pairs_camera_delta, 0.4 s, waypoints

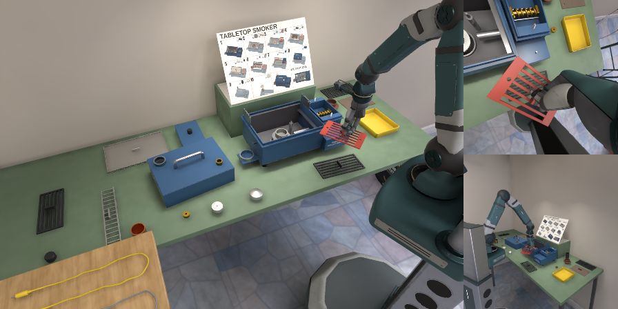R 439 -80 1168, -34 93 15, 56 7 83, 0, tips 39 60 114, 21 48 123, 5 41 112. Base. Camera 960, -3 -72 -69

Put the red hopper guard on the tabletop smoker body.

position x=+1 y=+0 z=+0 thumb thumb_x=-13 thumb_y=-1 thumb_z=+3 index index_x=+0 index_y=-3 index_z=-1 | base forward=+96 left=-11 turn_left=-13.6
